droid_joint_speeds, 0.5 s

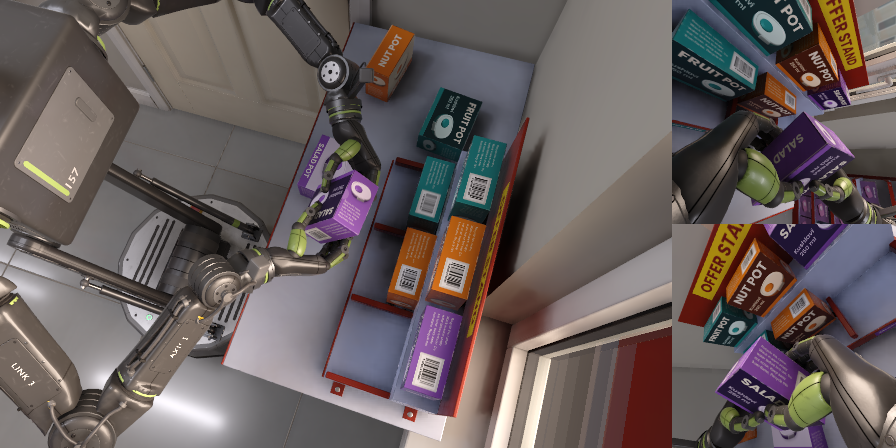R joints 45 35 -61 116 29 -46 141, 488 43 191, 15 97 -16, 82 -22 -52, 50, tips 16 15 125, 21 80 125, 4 80 125, -13 80 122, -27 81 109. L joints 40 54 -53 100 119 -31 53, 492 94 183, -14 -99 -1, -86 12 50, 50, tips 16 -14 124, 21 -79 126, 4 -78 125, -13 -77 121, -27 -76 109. Torso joints 431. Base. Camera 634 -223 1030, -15 30 -94, 95 31 -6

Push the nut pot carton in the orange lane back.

[0.00, 0.00, 0.00, 0.00, 0.00, 0.00, 0.00, 0.63, 0.000, 0.000, 0.000, 0.000, 0.000, 0.000, 0.000, 0.000, 0.000, 0.002, -0.002, -0.002, -0.001, 0.002, 0.000, 0.00, 0.00, 0.00, 0.00, 0.00, 0.00, 0.00, 0.19, -0.001, 0.053, 0.001, 0.000, -0.046, 0.000, -0.001, -0.041, 0.001, 0.000, -0.034, 0.000, -0.001, -0.043, -0.004, 0.000, 0.000, 0.000, 0.000]
